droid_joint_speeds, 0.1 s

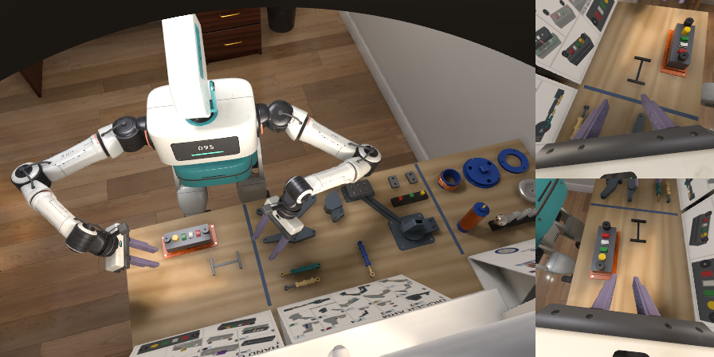R joints 90 68 -81 111 -63 79 -51, 405 -206 855, -3 50 -87, 100 6 0, 38. L joints 64 58 -50 128 -93 82 6, 416 141 851, 26 -43 -87, -86 -51 0, 75. Torso joints 206. Base. Camera 877 108 2062, -50 5 -86, 13 99 -2

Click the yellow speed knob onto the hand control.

[0.00, -0.01, 0.00, -0.03, 0.00, 0.00, -0.02, 0.71, 0.00, 0.00, 0.00, 0.00, 0.00, 0.00, 0.01, 0.41, 0.000, 0.000, 0.000, 0.00]
